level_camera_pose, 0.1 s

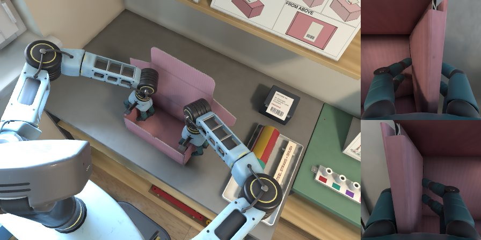R 94 913 379, 3 99 -15, -83 10 54, 3, tips 18 -12 129, 19 7 128, -19 7 128, -19 -12 130. L -126 911 532, -26 96 5, -79 -24 57, 31, tips 19 23 131, 19 -24 131, -19 -42 130, -19 23 131. Base. Camera 940, 5 88 48, 100 -5 0
R524728345503599485417510554003t500500500i500500500m500500500r500500500 L468728383474596505421476557031t500500500i500500500m500500500r500500500 B500500500

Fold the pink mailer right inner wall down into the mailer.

R524728345501599485417509554000t500519490i500472481m500476483r500531480 L469728383476597502421479557062t500522500i500486500m500460493r500522500
